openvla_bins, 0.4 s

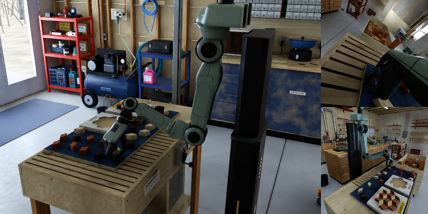R -212 239 1586, -1 93 36, -66 27 -70, 12, tips 23 33 129, 23 77 131, 8 52 78, -14 50 70. Base. Camera 827, 0 -93 -36

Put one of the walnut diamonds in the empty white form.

125 94 123 128 131 129 0 128 128 128 128 128 128 128 129 127 128 129 127 128 128 128
